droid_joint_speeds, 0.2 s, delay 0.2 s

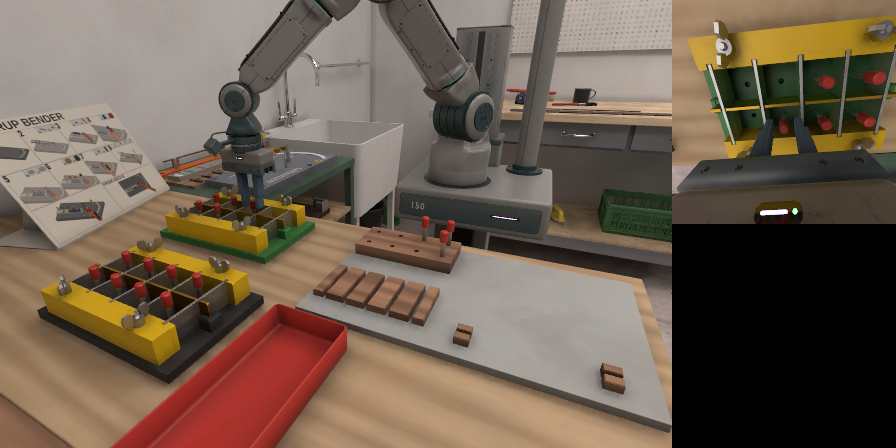R joints 29 38 -26 101 22 46 -64, 407 -384 74, 0 0 -100, -1 -100 0, 28. Torso joints 505. Base. Camera 1043 167 371, -81 -43 -40, -46 89 -3

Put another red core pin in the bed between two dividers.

[-0.24, -0.35, -0.08, 0.26, -0.15, 0.06, 0.20, 0.74, 0.000, 0.000, 0.000, 0.00]
